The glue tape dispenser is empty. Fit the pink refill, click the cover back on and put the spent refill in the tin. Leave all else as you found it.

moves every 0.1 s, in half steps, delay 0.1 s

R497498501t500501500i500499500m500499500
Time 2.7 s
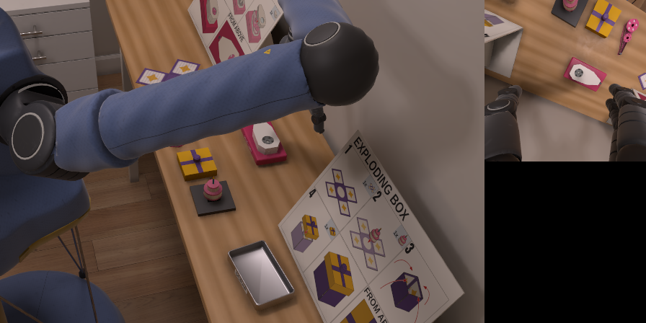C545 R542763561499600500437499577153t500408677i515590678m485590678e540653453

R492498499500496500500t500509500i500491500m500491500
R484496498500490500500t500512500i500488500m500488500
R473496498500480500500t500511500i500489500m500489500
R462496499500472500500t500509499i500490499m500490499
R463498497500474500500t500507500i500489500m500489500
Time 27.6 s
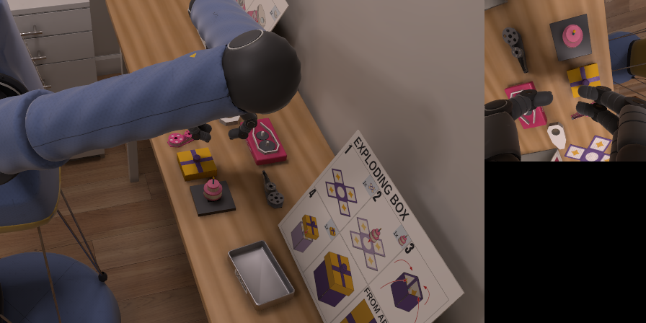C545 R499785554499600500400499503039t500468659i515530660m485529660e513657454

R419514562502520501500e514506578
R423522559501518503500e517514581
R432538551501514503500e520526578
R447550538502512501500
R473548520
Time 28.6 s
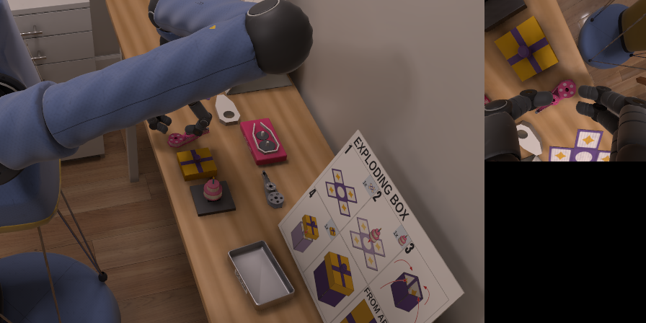C545 R475799572499600501403499523039t500468659i515530660m485529660e520664485

hold
hold
R495506502500504500500
R493516502500508500500
R495526502500506500500
R497530503500504500500
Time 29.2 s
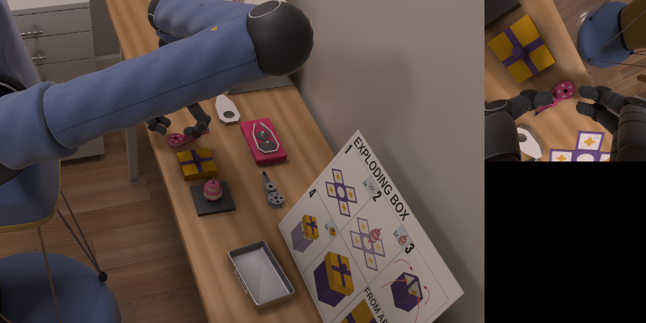C545 R474802572499600501403499526039t500468659i515530660m485529660e521666486

R497526501e507516509
R498518499e505510504
R497508501e504510500
hold
hold
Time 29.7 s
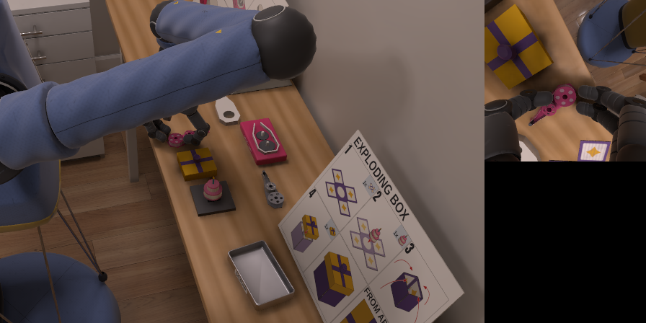C545 R474807573499600501404498527039t500468659i515530660m485529660e523670489

hold
Rt500507499i500495500m500495500
hold
Rt500506500m500495500
Ri500495500m500495500
Ri500495500m500495500
Rt500497500i500499500m500499500
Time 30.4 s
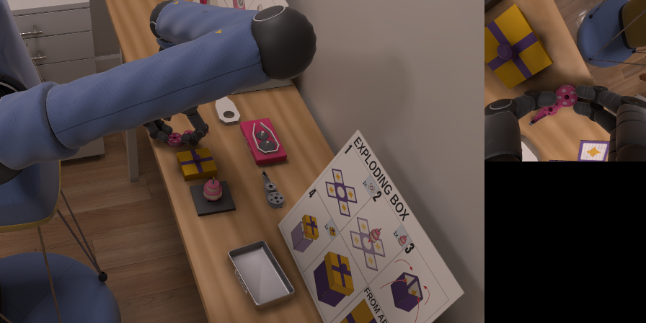C545 R474807573499600501404498527027t500475659i515525660m485524660e523670489

Rt500499498
Rt500501498i500500499m500500499
Ri500499499m500499499
R497496501t500503500i500497499m500497499
R497492501
R497492501
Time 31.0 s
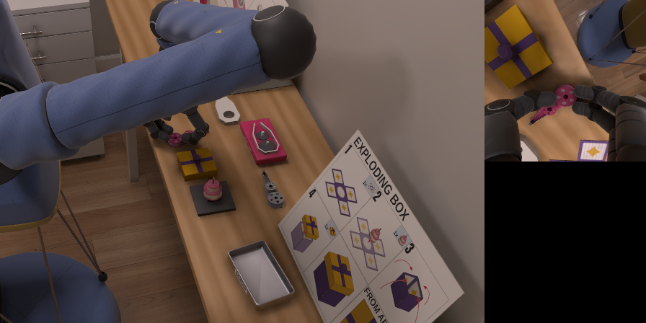C545 R474807573499600501404498527025t500475658i515523659m485522659e523670488

R497490501t500503499
R499488502t500504498i500497499m500497499
R499480502
R497470501t500505498i500496499m500496499
R500454500500498500500
